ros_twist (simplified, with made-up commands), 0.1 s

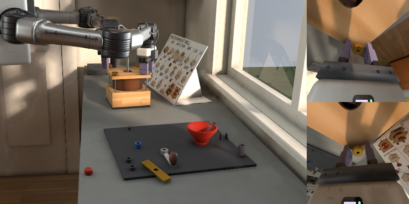R 565 -175 165, 0 0 -100, 71 70 0, 36. L 439 -26 164, 0 0 -100, -92 -40 0, 36. Base. Camera -18 -1810 563, 34 89 -30, 94 -35 2

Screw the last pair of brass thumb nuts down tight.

right_twist: {linear: {x: -0.001, y: -0.001, z: -0.008}, angular: {x: -0.01, y: 0.01, z: 1.93}}
right_gripper: {position: 0.036}
left_twist: {linear: {x: 0.000, y: 0.000, z: 0.000}, angular: {x: -0.01, y: 0.01, z: 2.00}}
left_gripper: {position: 0.036}
cmd_vel: {linear: {x: 0.000, y: 0.000}, angular: {z: 0.00}}
